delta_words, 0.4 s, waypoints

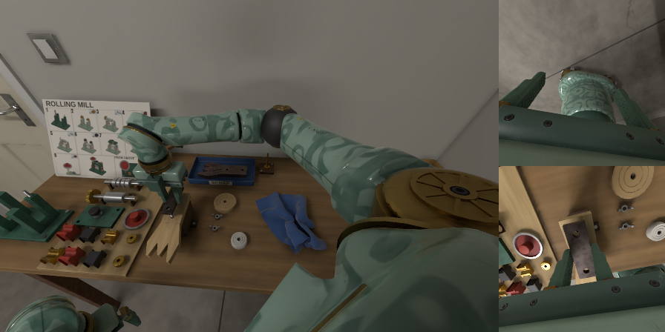R -216 420 335, 0 100 0, 100 0 -8, 29. L -321 595 48, 0 100 0, 70 0 72, 110. Base. Head -46 42. Camera 1374, 0 67 74, 100 0 0

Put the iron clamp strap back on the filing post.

R right 1 down 12 close 10 L right 0 B500500500
